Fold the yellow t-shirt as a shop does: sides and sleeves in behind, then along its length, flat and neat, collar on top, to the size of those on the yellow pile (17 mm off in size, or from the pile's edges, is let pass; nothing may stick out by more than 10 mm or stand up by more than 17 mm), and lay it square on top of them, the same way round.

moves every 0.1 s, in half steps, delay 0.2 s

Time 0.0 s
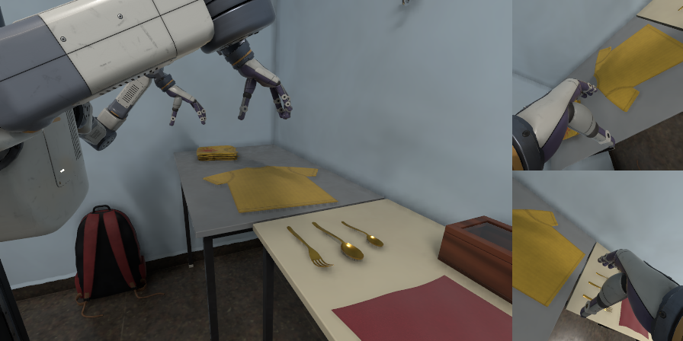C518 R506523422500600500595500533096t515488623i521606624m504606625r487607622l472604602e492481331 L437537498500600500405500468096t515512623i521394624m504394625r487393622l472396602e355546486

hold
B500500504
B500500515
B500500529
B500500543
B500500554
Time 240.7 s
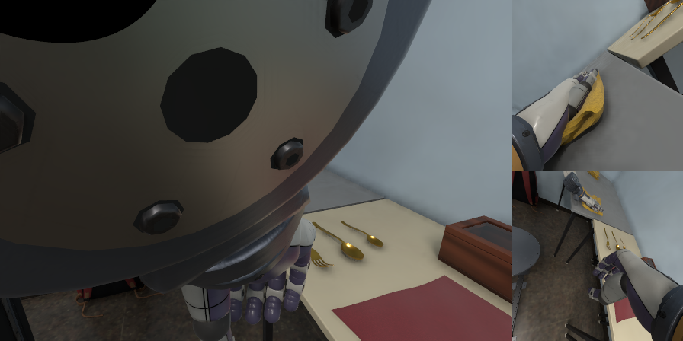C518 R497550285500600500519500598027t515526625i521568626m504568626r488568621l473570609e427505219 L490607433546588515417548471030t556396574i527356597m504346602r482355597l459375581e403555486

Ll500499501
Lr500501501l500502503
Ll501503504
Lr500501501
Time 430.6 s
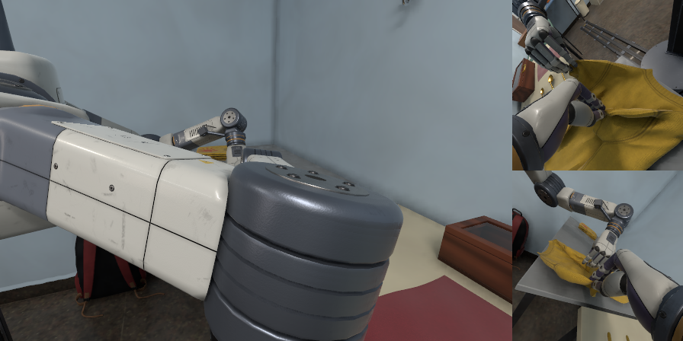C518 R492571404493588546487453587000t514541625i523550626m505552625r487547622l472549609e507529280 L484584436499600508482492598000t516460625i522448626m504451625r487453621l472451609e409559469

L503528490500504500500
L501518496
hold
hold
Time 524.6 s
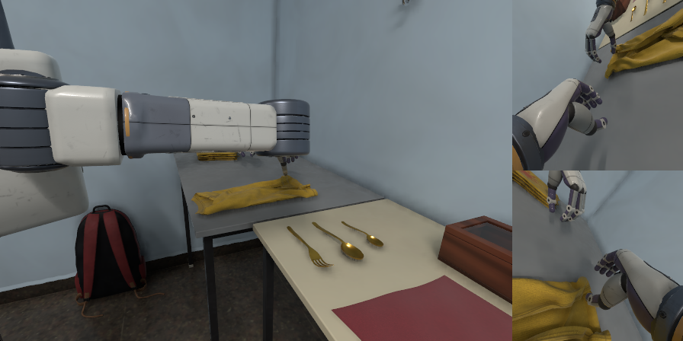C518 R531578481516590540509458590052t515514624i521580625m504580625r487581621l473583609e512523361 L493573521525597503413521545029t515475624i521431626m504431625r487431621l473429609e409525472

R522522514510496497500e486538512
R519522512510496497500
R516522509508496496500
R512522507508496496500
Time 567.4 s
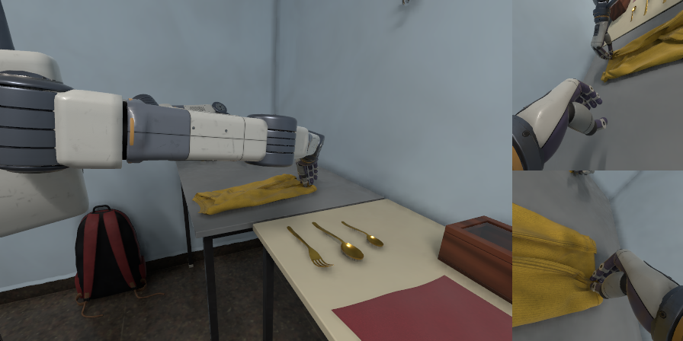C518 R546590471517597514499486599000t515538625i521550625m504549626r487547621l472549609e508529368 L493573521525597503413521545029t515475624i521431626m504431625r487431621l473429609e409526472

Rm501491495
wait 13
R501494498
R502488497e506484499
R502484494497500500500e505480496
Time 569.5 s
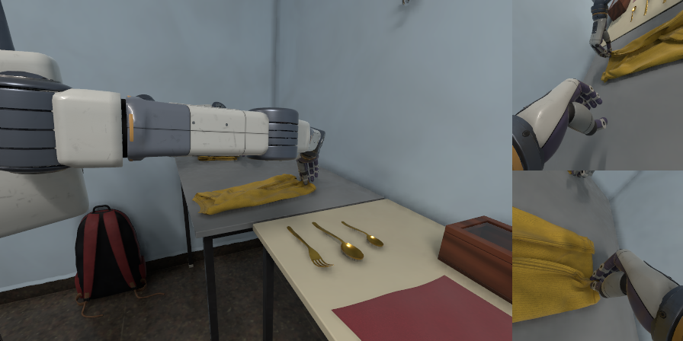C518 R547586470517598513498487599000t515539625i522551626m504549626r487547621l472549609e509525366 L493573521525597503413521545029t515475624i521431626m504431625r487431621l473429609e409526472

R500476497497500500500
R500478497
R498478499
R500478500
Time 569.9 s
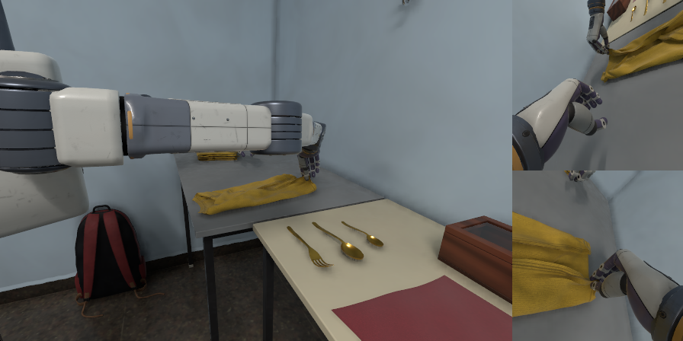C518 R547581469517598512499488599000t515539625i522551626m504549626r487547621l472549609e510522365 L493573521525597503413521545029t515475624i521431626m504431625r487431621l473429609e409526472

R500482500498500499500
R499484502497500500500
R499486502
hold
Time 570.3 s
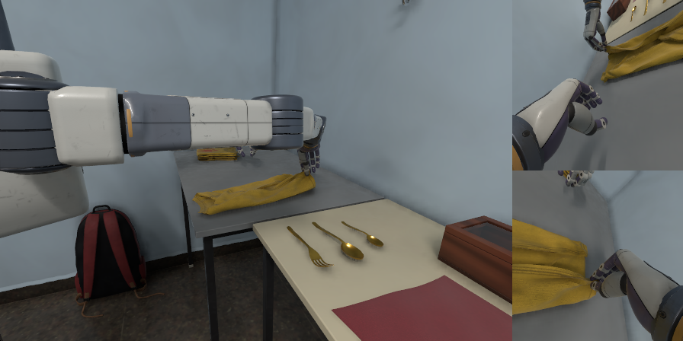C518 R547577469517598511499489599000t515539625i522551626m504549626r487547621l472549609e511521365 L493573521525597503413521545029t515475624i521431626m504431625r487431621l473429609e409526472

R500498500
hold
hold
R498502506
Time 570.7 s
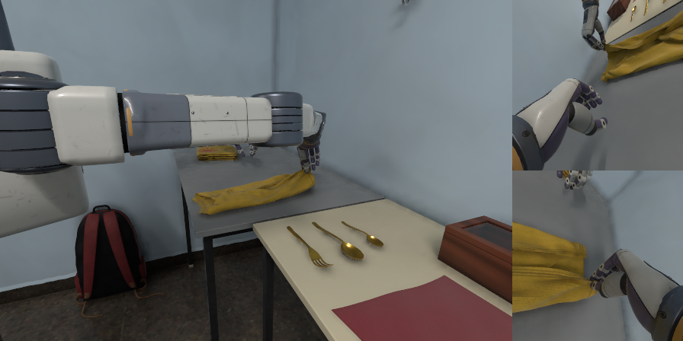C518 R547576469517598511499490599000t515539625i522551626m504549626r487547621l472549609e510520365 L493573521525597503413521545029t515475624i521431626m504431625r487431621l473429609e409526472

R493504512498500499500
R491506518497502498500
R490506520497502498500
R493508520497502498500
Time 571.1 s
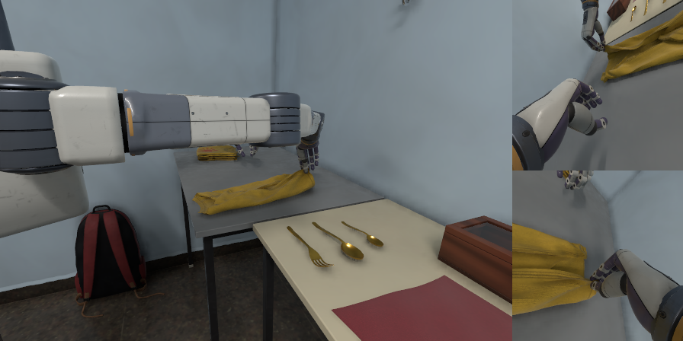C518 R545576471518598509499491600000t515539625i522551626m504549626r487547621l472549609e509520368 L493573521525597503413521545029t515475624i521431626m504431625r487431621l473429609e409526472

R491512518497504498500
R490516520497504498500
R493518520494502498500
R491520518494502498500
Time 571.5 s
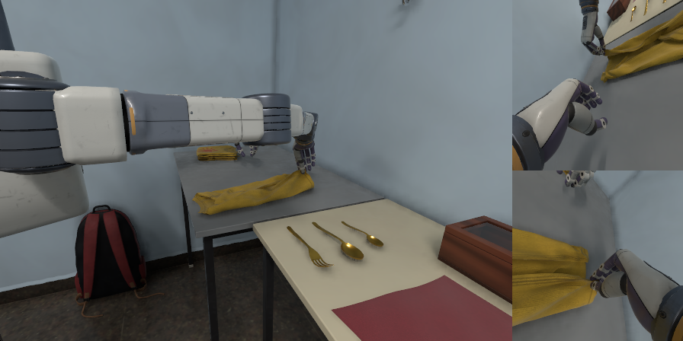C518 R544578475519598507501493600000t515539625i522551626m504549626r487547621l472549609e506521372 L493573521525597503413521545029t515475624i521431626m504431625r487431621l473429609e409526472

R492522517497504498500
R493522512497504498500
R494522511497502498500
R494524511497502498500
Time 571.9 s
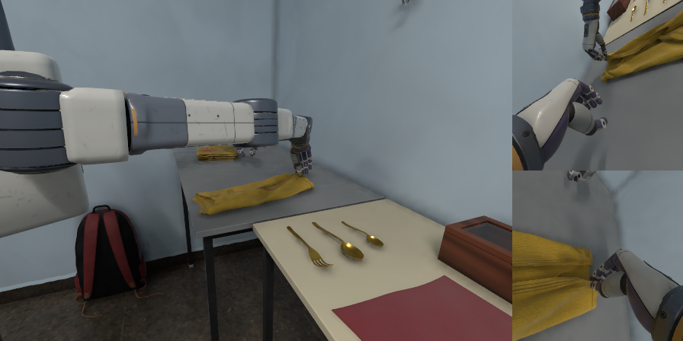C518 R542583479521598503503496600000t515539625i522551626m504549626r487547621l472549609e500524380 L493573521525597503413521545029t515475624i521431626m504431625r487431621l473429609e409526472

R496524509497502498500
R496520505497502498500
R498516503497502498500
R499510502
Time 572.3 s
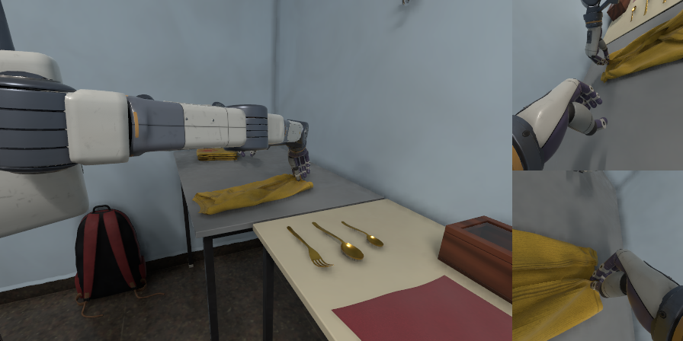C518 R541588480522597500505499600000t515539625i522551626m504549626r487547621l472549609e495527385 L493573521525597503413521545029t515475624i521431626m504431625r487431621l473429609e409526472

hold
hold
hold
R500500503504502501500t503527487i498484493m501493496r500502500l500502500 Lt500506500i500494500m500494500r500494500l500493500
R501498506510502500500t502512494i499497497m500503498r500508501l499507501
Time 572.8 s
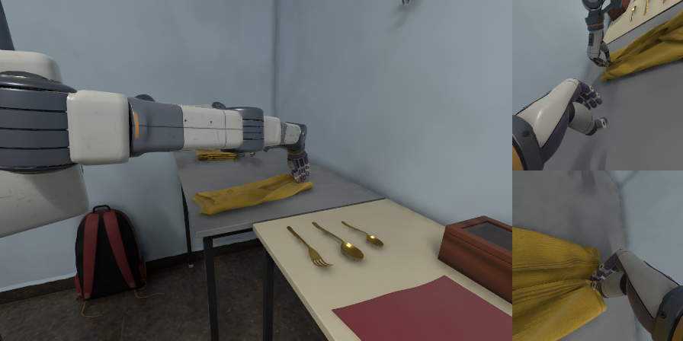C518 R541589480523597499505500600000t515539625i522551626m504549626r487547621l472549609e494527386 L493573521525597503413521545029t515475624i521431626m504431625r487431621l473429609e409526472

R500500507514502498500t501493499i500512500m500514500r499520502l499517501
R498498506514502498500t501486500i502516500r500515500l500516500e525492474
R497498508517502498500t501483501i501517500m501514500r501508499
R498498509518502499500t500489501i500509500m500508500r501506499l501506499
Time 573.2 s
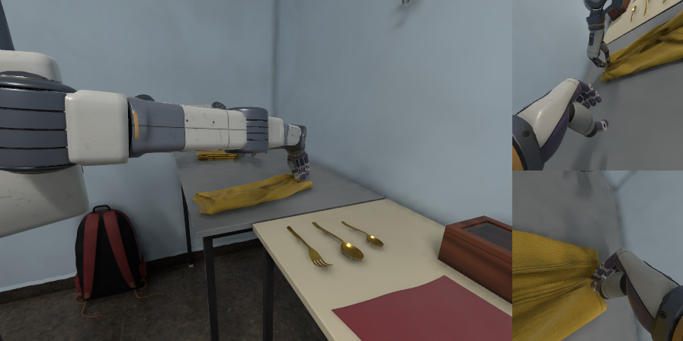C518 R541589482524597506506492599003t515539623i521556625m504557625r487559623l471560610e498527381 L493573521525597503413521545040t515481624i521425626m504425625r487425621l473422609e409526472

R498500509518502499500t500497500r500505500l501505499
R500500507517502498500i500499500
R497502508514502498500l500502500
R498498506511502498500
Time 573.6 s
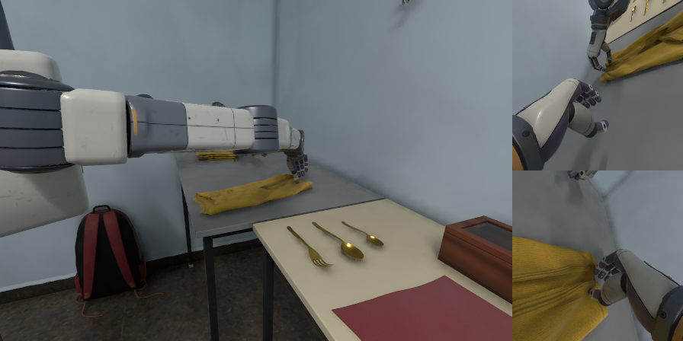C518 R541589484525595517508481598029t515525624i521569625m504568625r488567622l472569609e501527378 L493573521525597503413521545041t515481624i521425626m504425625r487425621l473422609e409526472

R498494503507502500500
R500486500504504501500
R500482497502506501500e506468499 L500498493498502499500
R499478494500508503500e507464498 L499498482498504499500
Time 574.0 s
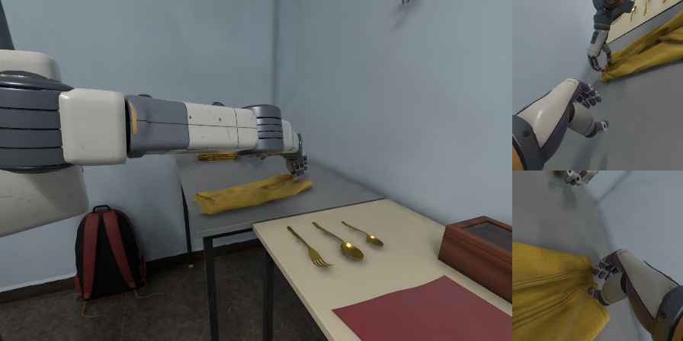C518 R540588485526593524509472596028t515526624i521568625m504568625r487568622l472571609e503526375 L493573521525597503413521545041t515481624i521425626m504425625r487425621l473422609e409526472

R498478493500508503500e509474492 L495500474497506498500
R497478490502508504500 L496498472497508498500
R498476486502508504500 L499496469497508498500
R498476479502510504500e517476475 L497498465495510496500
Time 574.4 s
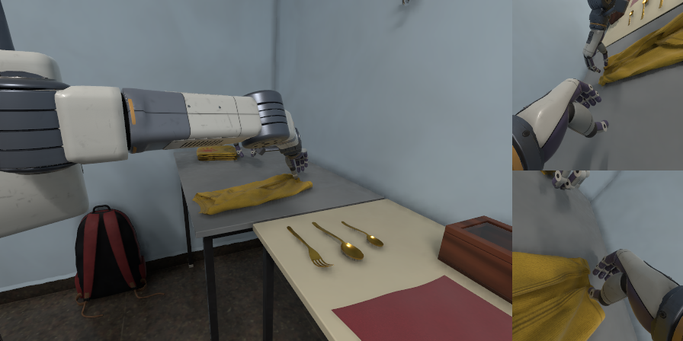C518 R540583484526594524515472595027t515526624i521568625m504568625r487568622l472571609e505519374 L492573516526596500415523548041t515481624i521425626m504425625r487425621l473422609e403535474

R497474475502510504500 L495500464495510496500
R495476474501510506500 L495498464495510496500
R496476469501510506500 L497498460495510496500
R495478464501512506500 L497500458495510496500
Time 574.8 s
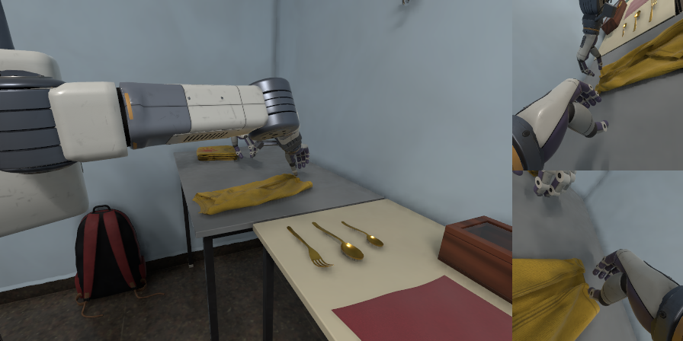C518 R539578480525594524523471593027t515526624i521568625m504568625r487568622l472571609e509514368 L492572509528596496419526553041t515481624i521425626m504425625r487425621l473422609e399542475

R496478459502512504500 L497502455495512496500
R494480455502512504500 L495502456494512495500
R493482452501512506500 L495502456494512495500
R493482452501510506500e517482455 L495504456495512496500
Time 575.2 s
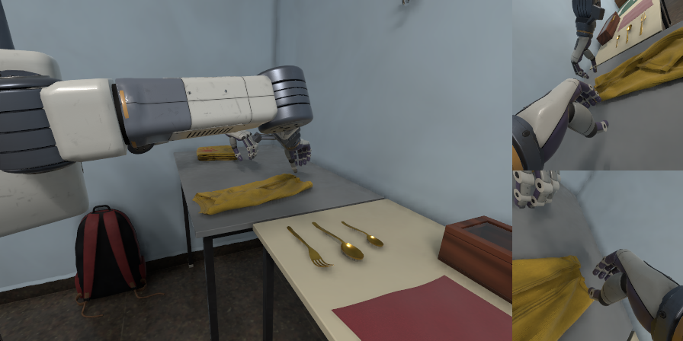C518 R538574473524594523531470591027t515526624i521568625m504568625r487568622l472571609e513511361 L491572500530595491424529558041t515481624i521425626m504425625r487425621l473422609e397547474

R492486451499510504500 L497504455495512496500
R491488448499512504500 L495506454495510496500
R490490450502510504500 L497506455495510496500
R490494450502510504500 L495508456494512495500
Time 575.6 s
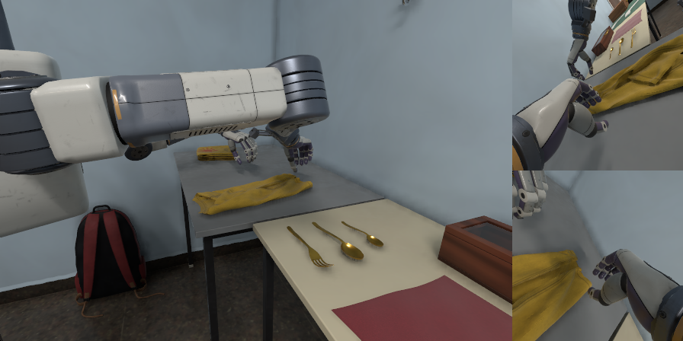C518 R537570461522595521540471587027t515526624i521568625m504568625r487568622l472571609e517508348 L490573489532593485431534564041t515481624i521425626m504425625r487425621l473422609e394554472

R490496450501510506500 L497508458494512495500
R491498453501510506500 L497508460495510496500
R490500457499510504500e505492464 L496508462497510498500
R489502459500508503500 L495508464497510498500
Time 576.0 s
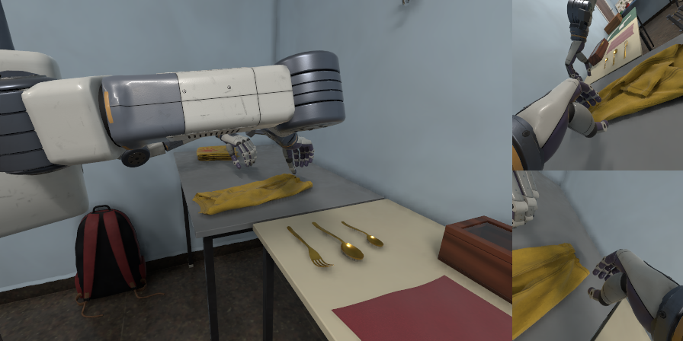C518 R534568450521595521548471583027t515526624i521568625m504568625r487568622l472571609e520508338 L490575480534592479437539568041t515481624i521425626m504425625r487425621l473422609e393559470

R489500462500508503500 L497508465495508496500
R491502466500506503500 L499506469495508496500
R492504471500506503500 L498506473497506498500
R493504477500506503500 L497506478498506499500
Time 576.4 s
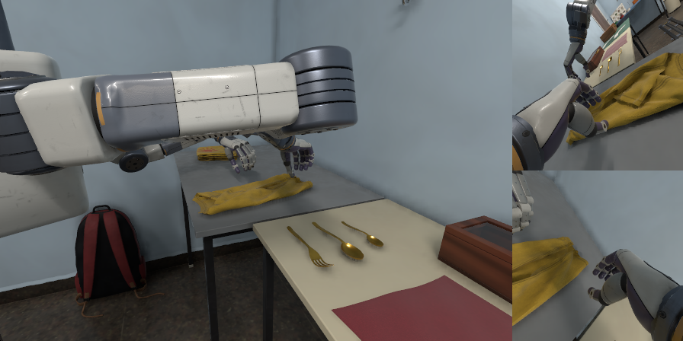C518 R532568441520596521554472579027t515526624i521568625m504568625r487568622l472571609e521508331 L489576472535590474443542570041t515481624i521425626m504425625r487425621l473422609e392563467

R495502486 L500504487498504499500
hold
hold
L499500502
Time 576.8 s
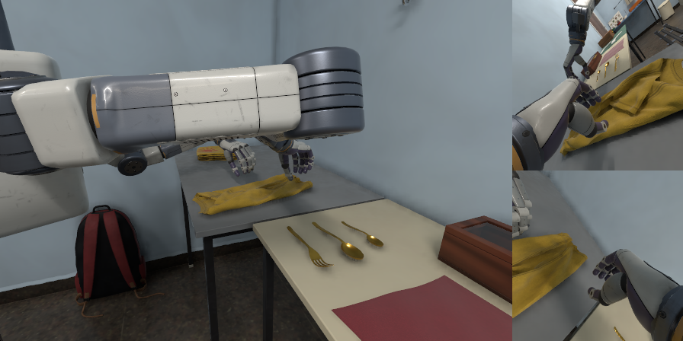C518 R531569437519596521556472578027t515526624i521568625m504568625r487568622l472571609e521509328 L489577468535589471446544572041t515481624i521425626m504425625r487425621l473422609e392564466

L498500499t500494500i500506500m500505500r500504500l499506500
L499502494503500502500
L503506490506502505500i500506500m500505500r500504500l500506500
L505508484508502506500t500496500i500504500m500505500r500504500l500505500
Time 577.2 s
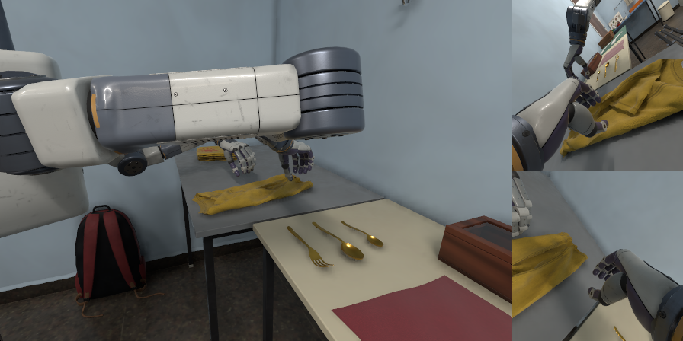C518 R531569437519596520556472578027t515526624i521568625m504568625r487568622l472571609e521509328 L488577468534589472446544572036t515479624i521428626m504427625r487427621l473425609e392564466

L506510479508502506500m500501500r500505500
L504510481510502507500t501488497i500507498m500503499
L504512481510504510500t500496499i500503499
L506514479510504510500t501490497i500506498m500504499e506490502
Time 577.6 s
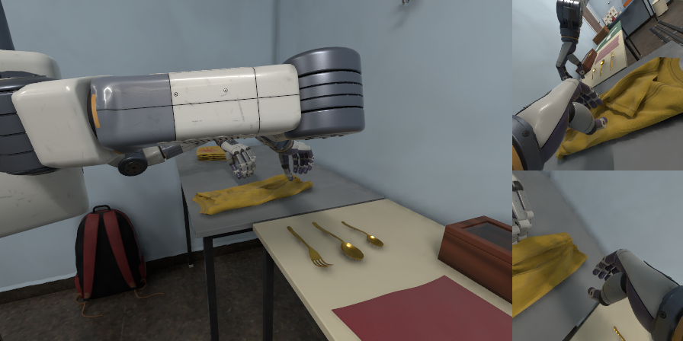C518 R531569437519596520556472578027t515526624i521568625m504568625r487568622l472571609e521509328 L489579464530592476445537575026t515474624i521433626m504432625r487432621l472431609e392564466

L506516479513502510500t500502501i500499501m500500501
L505516484513502510500t500496499i500502500m500501500
L504516485511504508500t499507502i500495501m500499500
L504518485510504510500
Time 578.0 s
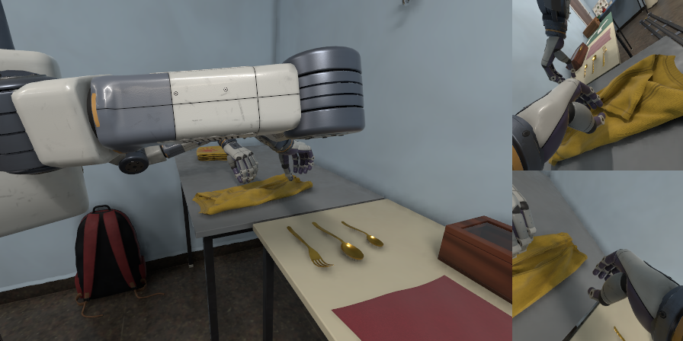C518 R531569437519596520556472578027t515526624i521568625m504568625r487568622l472571609e521509328 L490583460521597485444525579016t516467623i521437625m504434625r487433621l472431609e394562466

L504518488510504510500m500499501
L504516491510502507500
L503516492510502507500
L502514494508502506500
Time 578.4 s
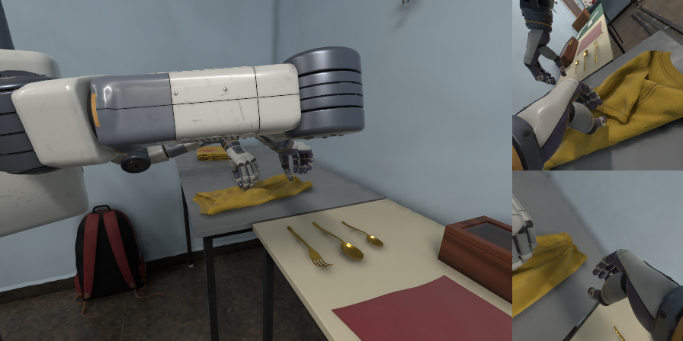C518 R531569437519596520556472578027t515526624i521568625m504568625r487568622l472571609e521509328 L491587458515599492445515582024t515472624i521434625m504433625r487433621l472431609e397561465

L501512496506502505500
hold
L500502500502500501500
L500500500
